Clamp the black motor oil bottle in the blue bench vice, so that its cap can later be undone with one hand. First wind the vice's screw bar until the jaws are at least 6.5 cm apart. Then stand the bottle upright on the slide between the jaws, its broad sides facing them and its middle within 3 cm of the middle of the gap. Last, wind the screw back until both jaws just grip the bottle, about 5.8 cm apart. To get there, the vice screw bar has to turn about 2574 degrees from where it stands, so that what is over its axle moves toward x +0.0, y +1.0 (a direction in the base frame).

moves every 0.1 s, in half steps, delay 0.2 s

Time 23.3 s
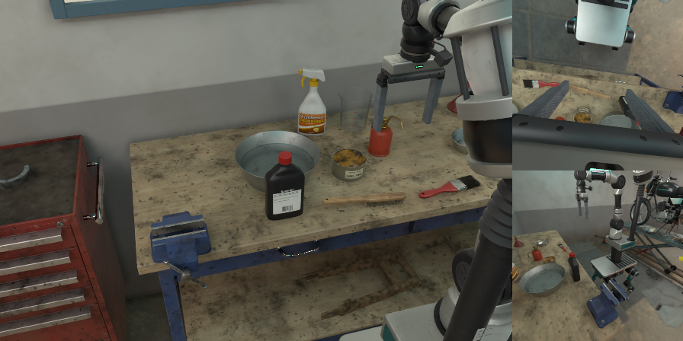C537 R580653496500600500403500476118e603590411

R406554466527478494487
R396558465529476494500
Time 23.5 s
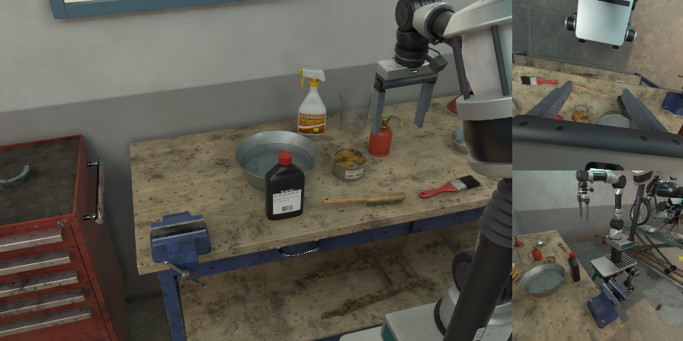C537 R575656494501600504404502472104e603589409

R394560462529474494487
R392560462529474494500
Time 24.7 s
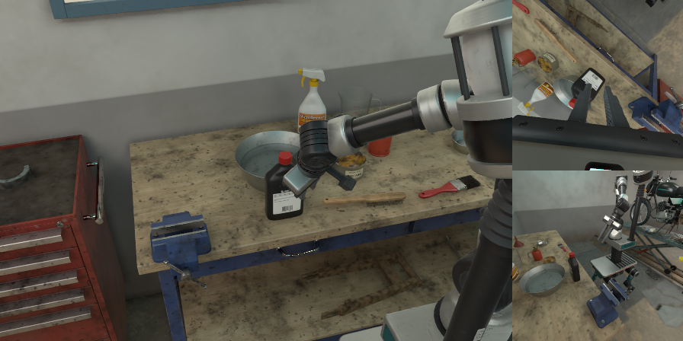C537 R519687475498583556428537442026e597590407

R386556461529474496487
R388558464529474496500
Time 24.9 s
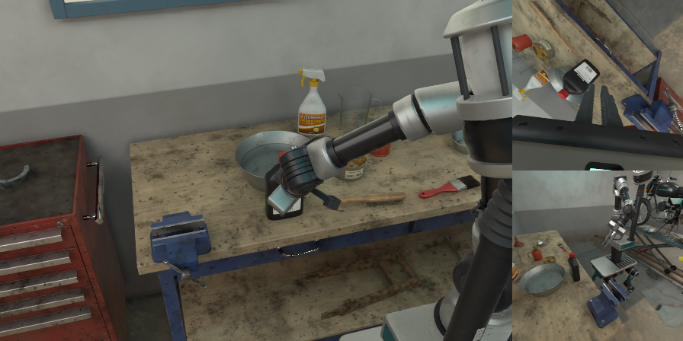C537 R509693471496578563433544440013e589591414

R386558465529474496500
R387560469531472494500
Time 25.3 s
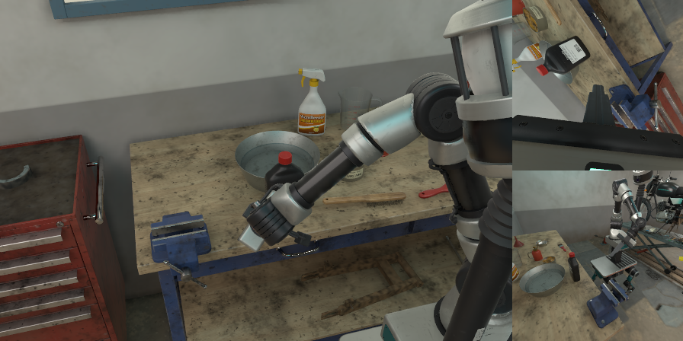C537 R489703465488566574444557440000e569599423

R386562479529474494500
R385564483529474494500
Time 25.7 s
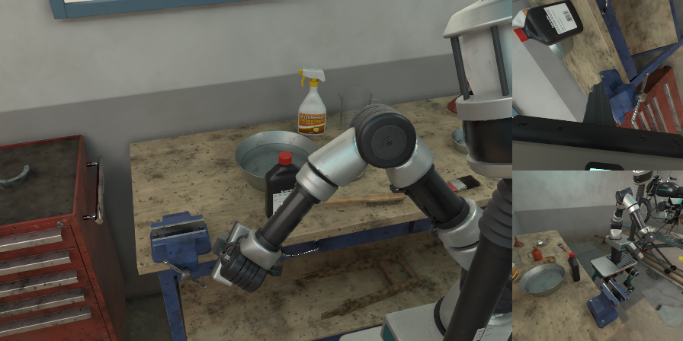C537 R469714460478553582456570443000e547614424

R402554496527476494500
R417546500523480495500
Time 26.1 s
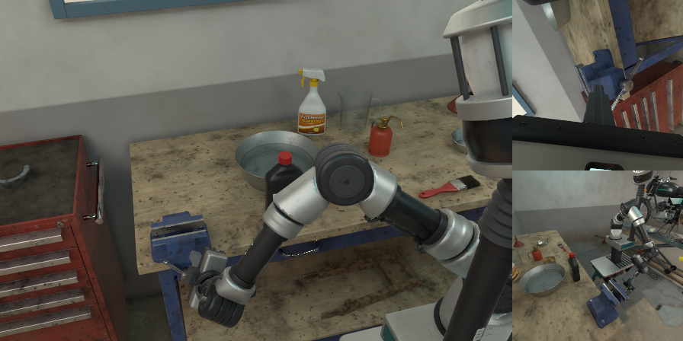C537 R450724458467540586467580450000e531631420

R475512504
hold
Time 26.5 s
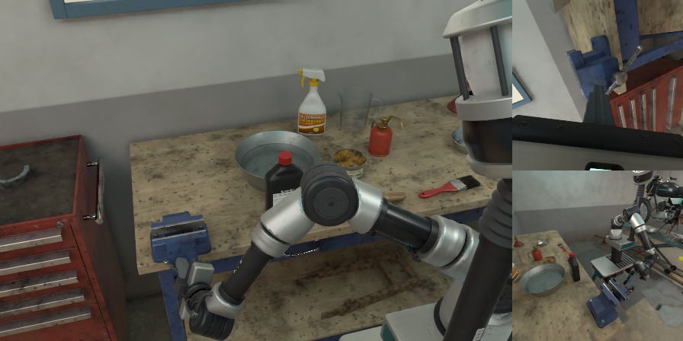C537 R443729458462534586471584454000e526640417

hold
hold
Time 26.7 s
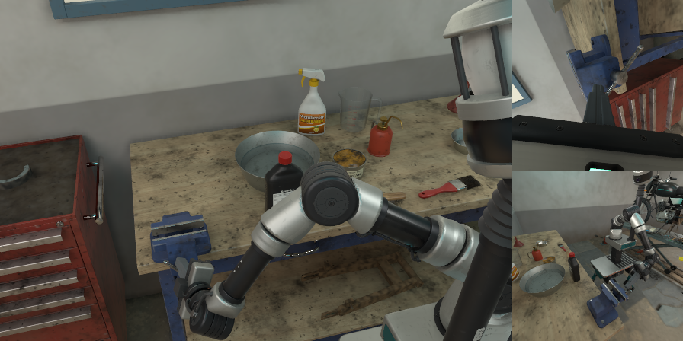C537 R442729458462534586471584454000e525640417

R468516497
R440536493
R431574490e459598488
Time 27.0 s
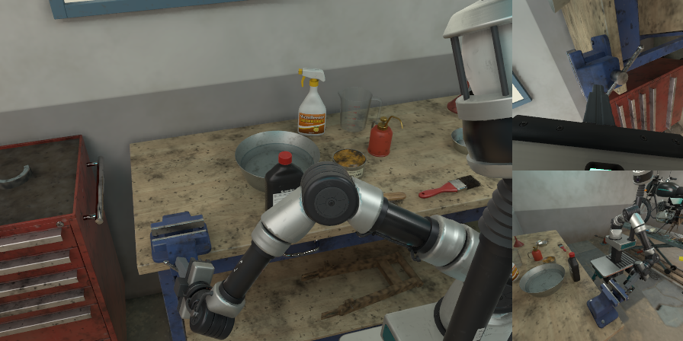C537 R442729459462534586471584454000e526640417

R443606488e460612486
R490624497e470598496
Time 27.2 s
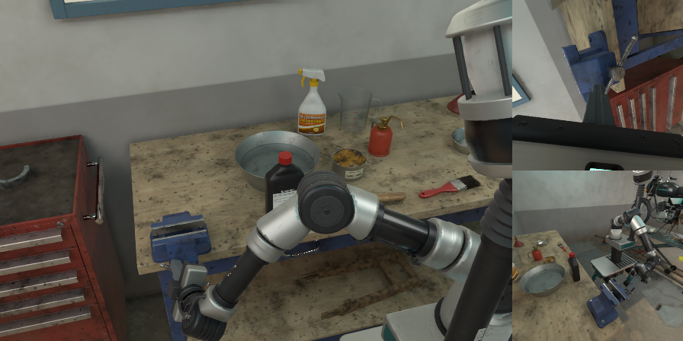C537 R437732458463534586471584454000e523644417

R536626505
R585596516
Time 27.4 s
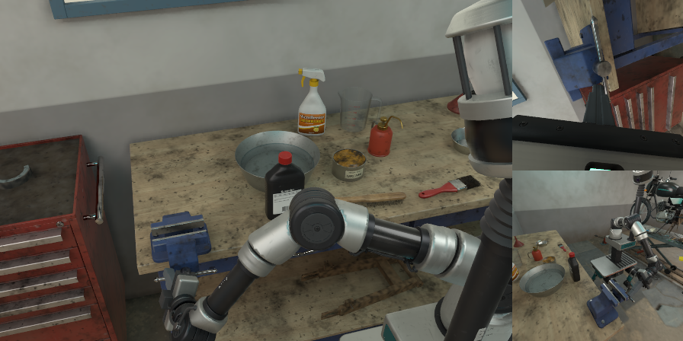C537 R433740458464533587470585456000e520653415

R616548523
R623488528
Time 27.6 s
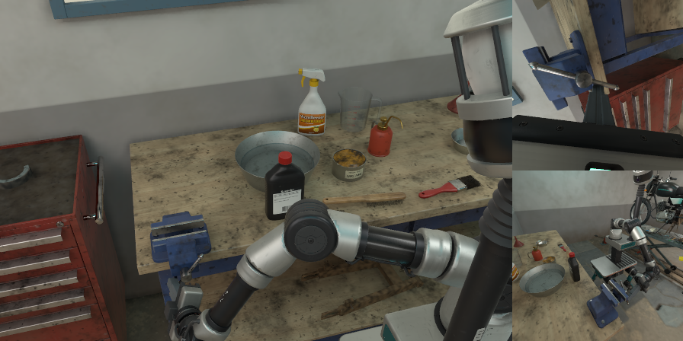C537 R436750458463532587471585456000e518660415

R615444527
R562392517
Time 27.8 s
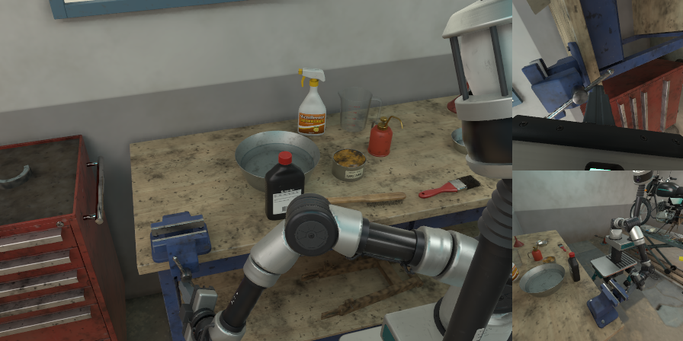C537 R444752459460532586471584455000e519658417

R511374506
R456380494
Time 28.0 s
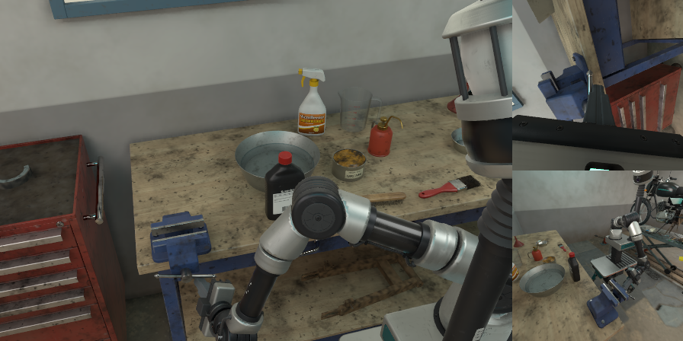C537 R453748461460535585473584453000e522650419

R410412483
R383474471e469556475
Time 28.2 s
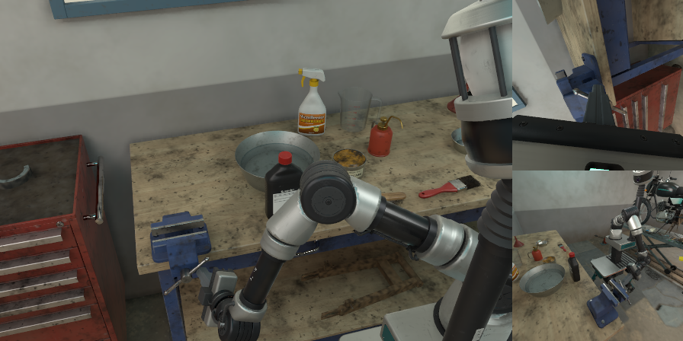C537 R454738461461536585473584452000e526641420

R377522468e455596473
R407576470
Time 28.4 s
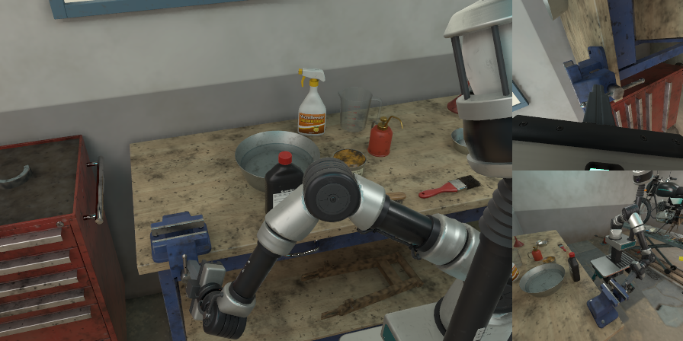C537 R447733460464536586473584453000e526639419

R456616482
R515624494
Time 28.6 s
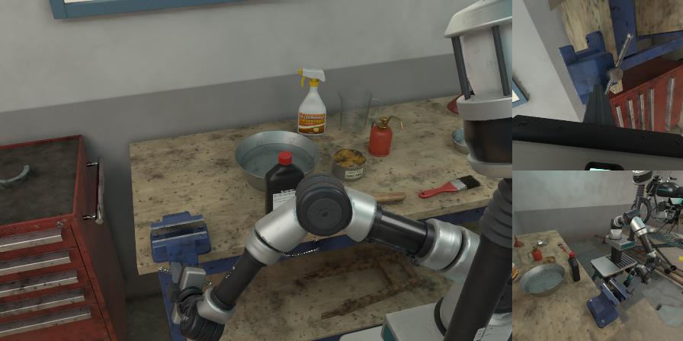C537 R436734457464535587471584454000e523646417

R562618505
R603572515
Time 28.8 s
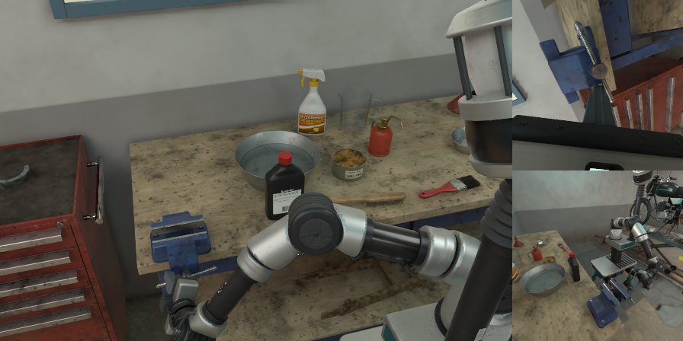C537 R434742457464533587470585456000e519656414

R624520524e521440535
R620464525e535406537
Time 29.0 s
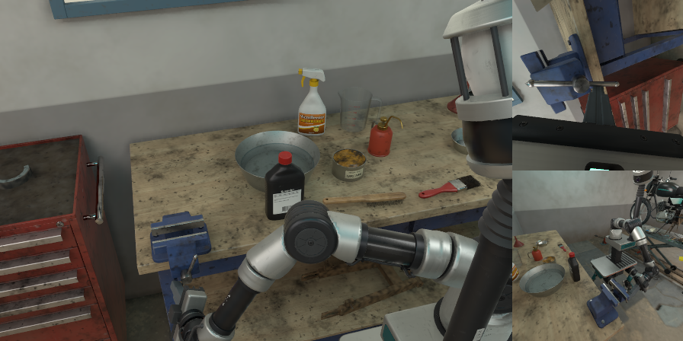C537 R439751457462532587470585456000e518660414

R596416524
R529382510
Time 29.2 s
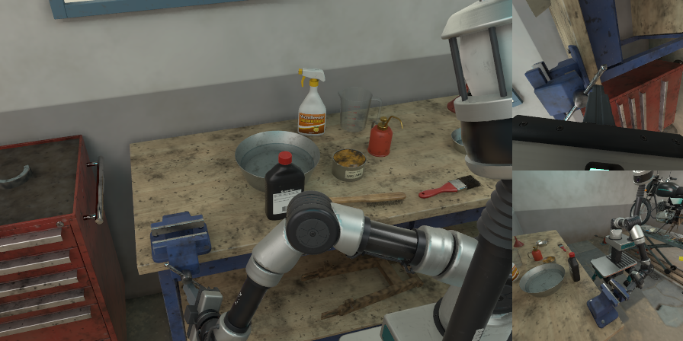C537 R448752458460533586472584454000e519656416

R484372500
R427400485
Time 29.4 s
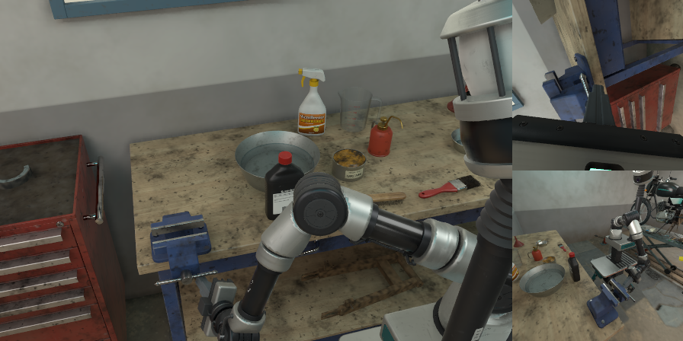C537 R454746459460535585473584453000e523647419

R391448472
R380508466
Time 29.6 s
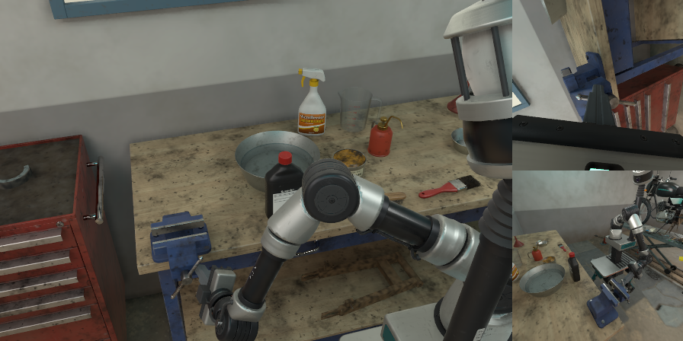C537 R453735460462535586472584454000e526639419

R389552468
R439606477
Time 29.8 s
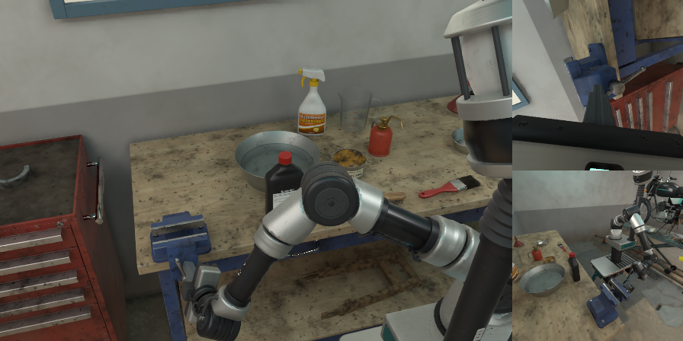C537 R444732458464535586472584454000e526640417

R488624488e471596490
R540622500e487556508
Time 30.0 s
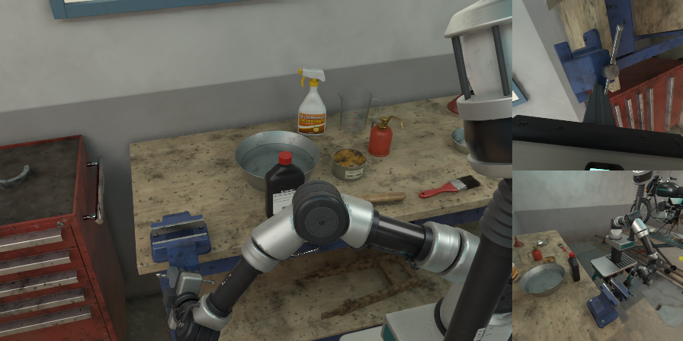C537 R435736456465534587471585455000e521648414

R585600510e501512524
R616542519
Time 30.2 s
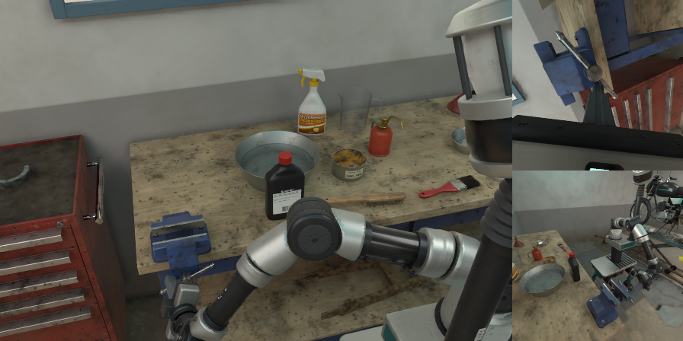C537 R435745456464533587470585456000e518657413

R628492525
R612442522
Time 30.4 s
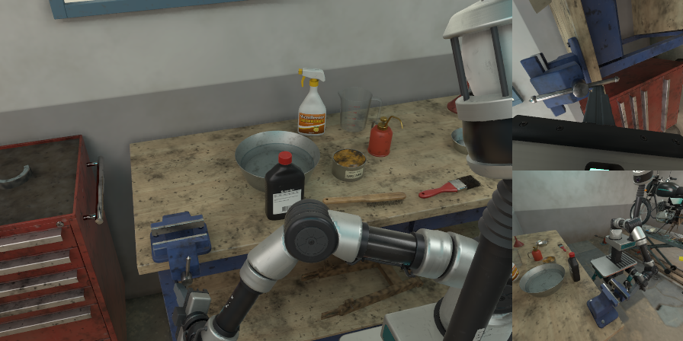C537 R441751456461532587470585456000e518660414

R562392517
R503376505
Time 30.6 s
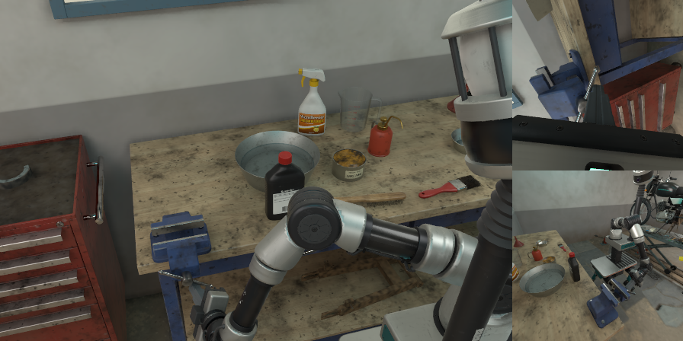C537 R452751458460534586472584454000e520654416

R454380493
R406426478
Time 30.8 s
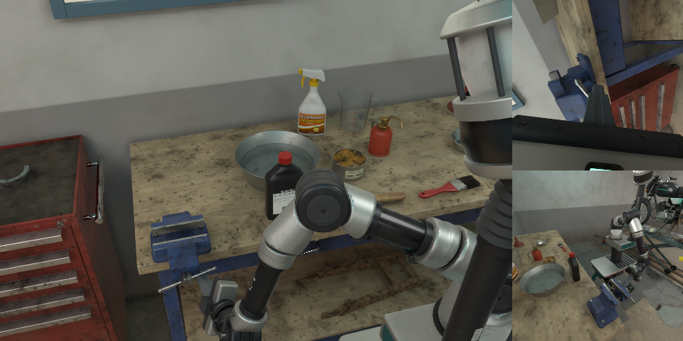C537 R455743458461536585473584452000e524644418

R382480467
R386534467
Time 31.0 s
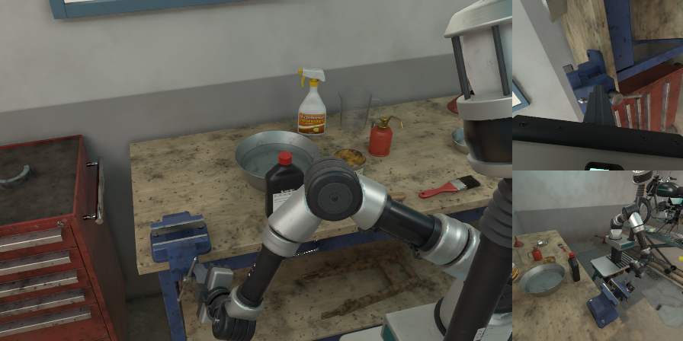C537 R451733458462535586472584453000e527638418

R412584469
R466620483e464610487
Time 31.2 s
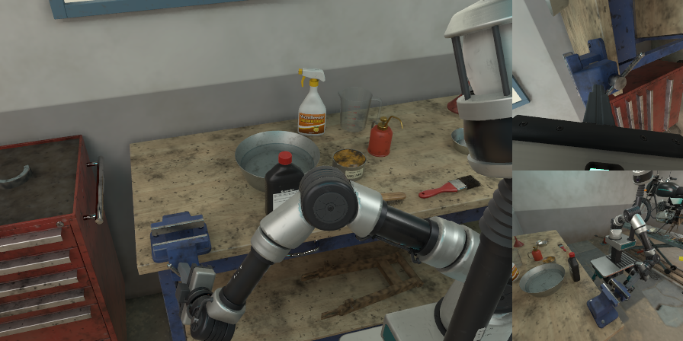C537 R441731456464535586471584454000e525641416

R515628494
R568612506
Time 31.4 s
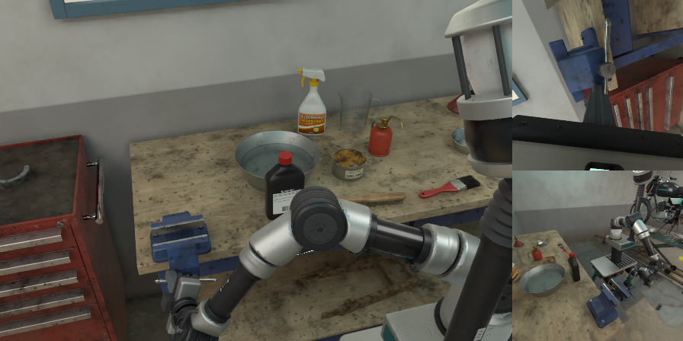C537 R435738454464533587470585456000e520651413

R607574516
R624510524
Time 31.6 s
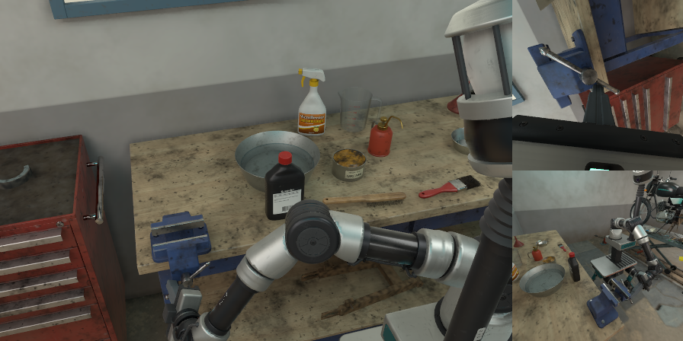C537 R436748454463533587470585456000e518659412

R624464524
R590414523
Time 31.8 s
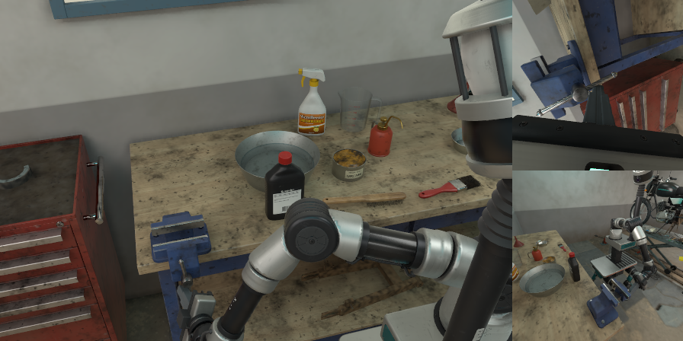C537 R443752455460532586471584455000e518658413

R531380509
R476376499
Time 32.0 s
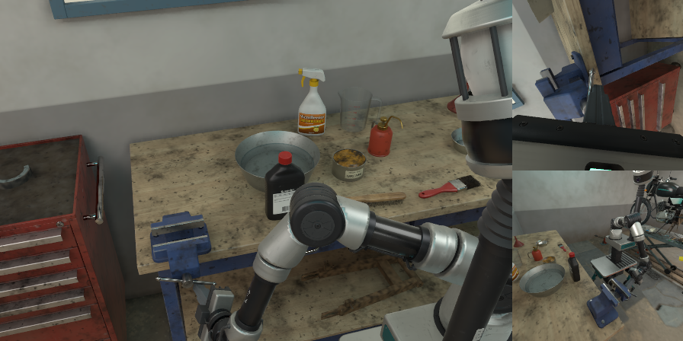C537 R453749456459534585472584453000e521651415

R425398485
R391462470
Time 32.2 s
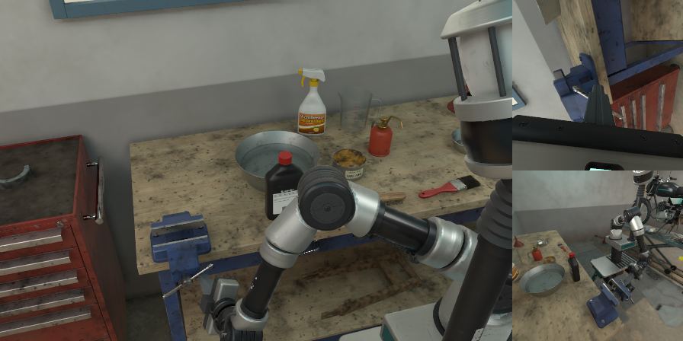C537 R455739457461535585473584453000e525642417

R378510466e459584476
R395560469
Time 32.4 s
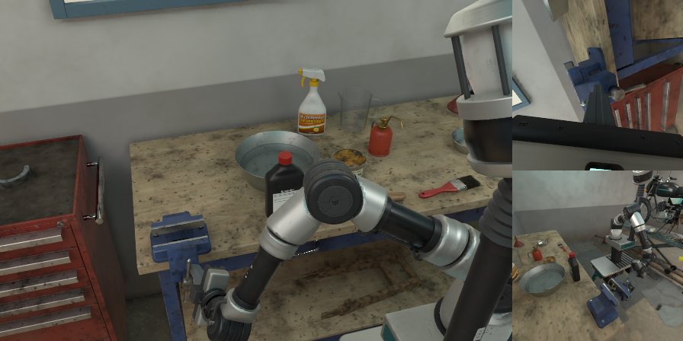C537 R449732456463536586473584453000e527637416

R439610477
R497624490
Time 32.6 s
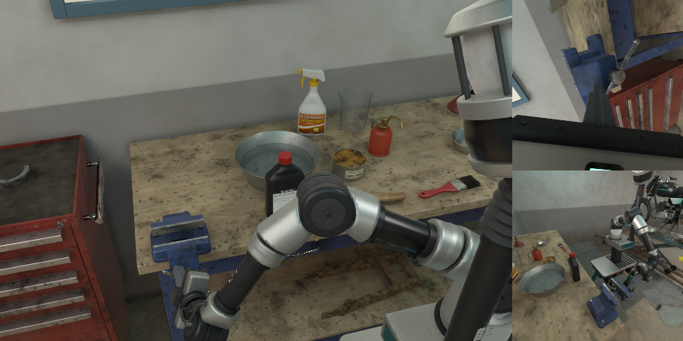C537 R439733453464535587471584454000e523643414

R544626500
R591592511
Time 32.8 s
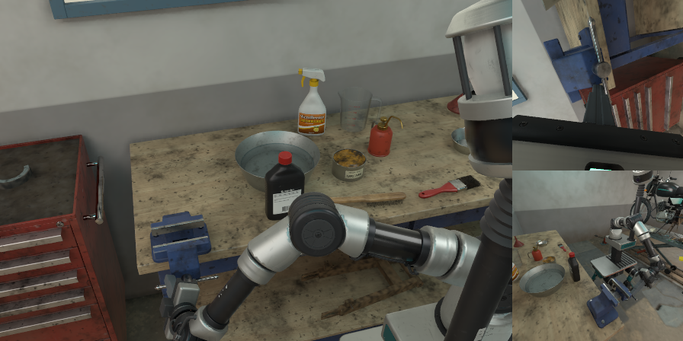C537 R435740453465533588470585456000e519653412

R620544520
R624484524e530416533
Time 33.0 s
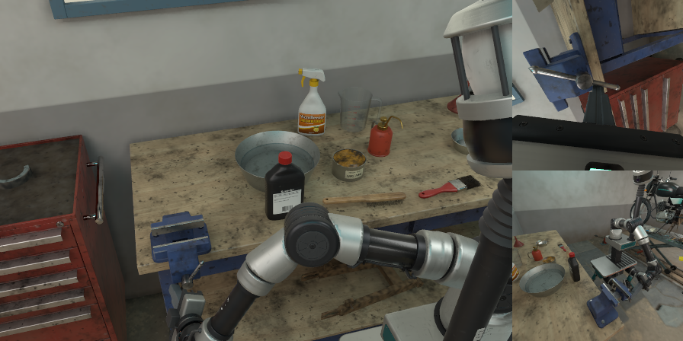C537 R438750453463532587470585456000e518659411

R614438525e540398532
R553390514
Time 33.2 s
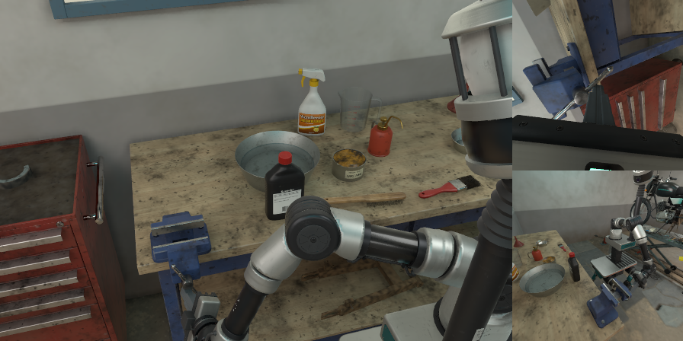C537 R446752454460533586471584454000e519656412

R503374505
R447388490
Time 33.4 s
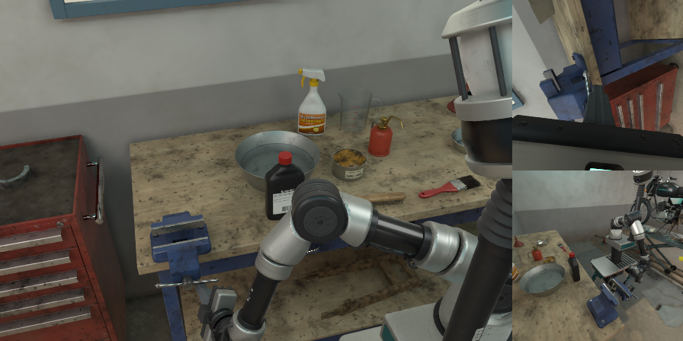C537 R455747455460535585473584452000e522648415

R402428478
R382492467
